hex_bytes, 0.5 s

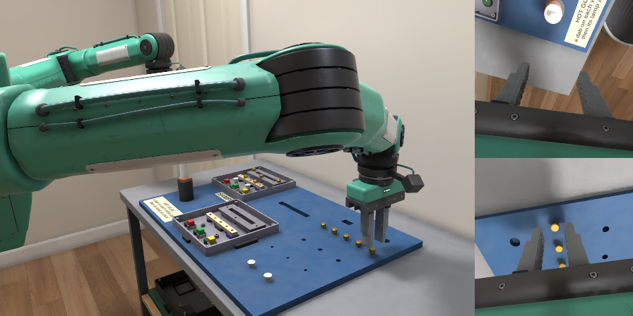R 247 387 708, 0 100 0, -86 0 -51, 26. L -211 217 1086, 0 100 0, -78 0 -62, 60. Base. Camera 438, -1 28 96, 100 5 0

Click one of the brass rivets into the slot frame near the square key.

7F97F7828800800800C3D7EF7FC7FE800800800745800800800
